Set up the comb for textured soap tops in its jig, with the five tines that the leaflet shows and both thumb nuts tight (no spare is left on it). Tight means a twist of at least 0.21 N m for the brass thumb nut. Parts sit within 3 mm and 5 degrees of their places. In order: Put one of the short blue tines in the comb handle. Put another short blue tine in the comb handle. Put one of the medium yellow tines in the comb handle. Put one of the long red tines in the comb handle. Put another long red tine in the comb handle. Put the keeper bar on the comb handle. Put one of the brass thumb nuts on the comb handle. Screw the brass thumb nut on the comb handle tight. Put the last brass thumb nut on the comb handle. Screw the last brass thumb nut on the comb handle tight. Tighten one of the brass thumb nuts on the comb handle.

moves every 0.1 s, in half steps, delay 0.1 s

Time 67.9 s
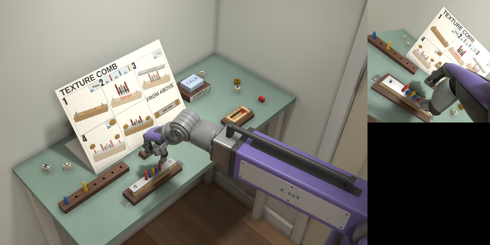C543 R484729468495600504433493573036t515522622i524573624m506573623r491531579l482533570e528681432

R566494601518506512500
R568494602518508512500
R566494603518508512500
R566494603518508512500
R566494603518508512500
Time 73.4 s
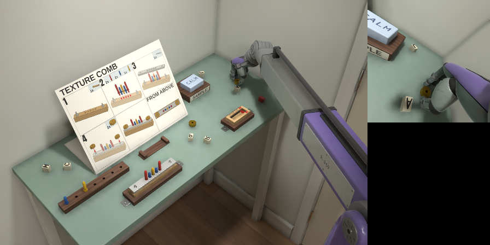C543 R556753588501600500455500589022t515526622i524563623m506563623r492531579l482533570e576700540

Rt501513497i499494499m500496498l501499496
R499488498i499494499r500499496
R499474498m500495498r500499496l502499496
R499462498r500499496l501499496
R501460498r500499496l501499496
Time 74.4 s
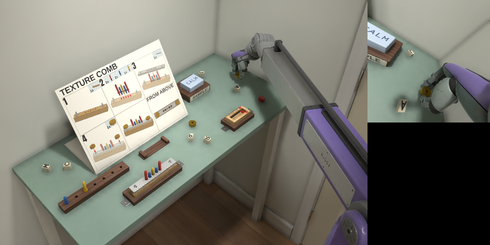C543 R556745588501600500455500589021t515527622i524562623m506563623r492528568l484530558e576693540

R499494498
R499476498
R499452498r500501498l500501500
R497428490
R491416480500498500500
R476432455507488502500r500501497
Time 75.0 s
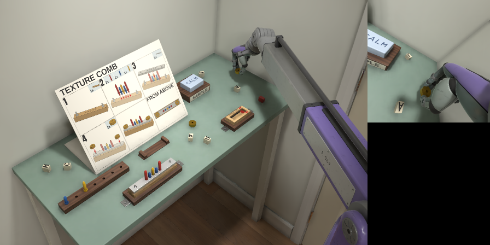C543 R555734587501600500455500589021t515527622i524562623m506563623r492528565l483531556e575683539

R462456427516476504500
R452478405522470505500
R447488394522468505500t501513497i499493499m500494498
R444492390522468505500t502515496
R444494389520468505500i499492498
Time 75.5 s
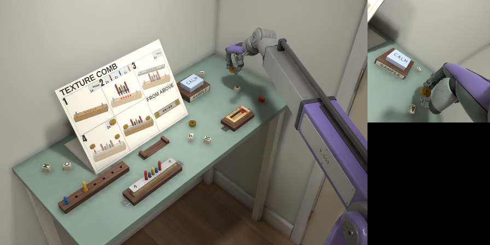C543 R545728568497599514438487577020t514527622i524562623m506563623r492529564l483531556e572682515

R444494390520468505500m499493497
R443494391520466505500t502515495
R445494392522466505500
R445494392520466505500
R446496394518468506500
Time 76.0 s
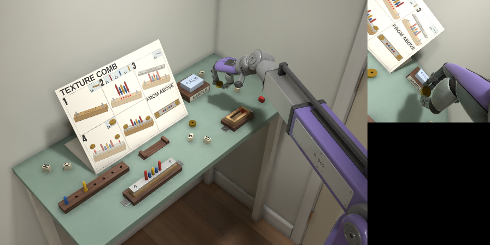C543 R531726542487594530420472553020t515528622i524562623m506563622r492529564l483531556e569685489

R444500395513468503500
R442500395503468497500
R440500396491466490500
R441500400484466486500
R443502399481466484500
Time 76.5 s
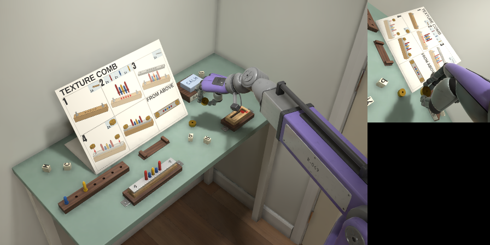C543 R517726517481594530408472529020t515528622i524562623m506563622r492529564l483531556e562684473

R442504397483466484500
R440504396483466482500
R439504400483468482500
R438506398481468482500
R441506400481468484500
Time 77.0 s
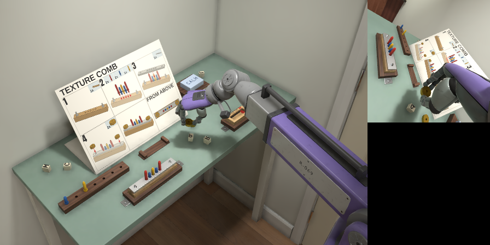C543 R502727491490599513401489505020t515528622i524562623m506563622r492529564l483531556e547680465

R443506401483468484500
R451506416486472485500
R462510435487476489500
R475522461490486494500
R486532479
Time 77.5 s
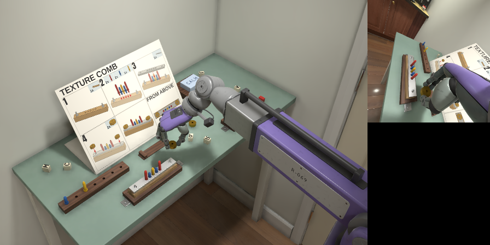C543 R491730471500600501402500483020t515528622i524562623m506563622r492529564l483531556e534681459

R496526491t502512496i498493498m500495498
Rt501510498i498494499m501496499
R502500501500500500500
Rt501510497
Rt501511497
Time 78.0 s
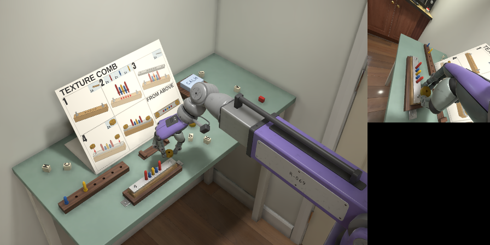C543 R490734469500600500402500482021t515527622i523562623m507563623r492529564l483531556e533684459

hold
hold
R502498501
hold
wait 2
R502510499
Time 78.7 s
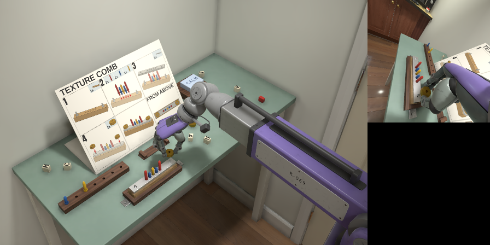C543 R490734469500600500402500482021t514527622i523562623m507563623r492529564l483531556e533683459

R501522498
R501530498
R501528498
R502522499
R502516499
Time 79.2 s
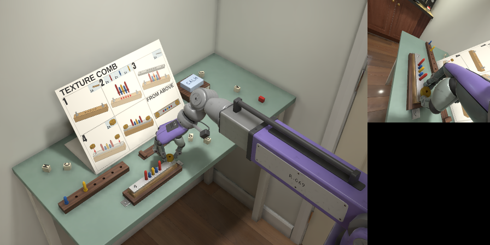C543 R490740469500600500402500482021t514527622i523562623m507563623r492529564l483531556e533689459

hold
R502502499
Rt503512497i500494499m499495498
hold
Rt503513496
R502500499500524500500t502515495i499493498m500494497
R501500502500566500500t502516495
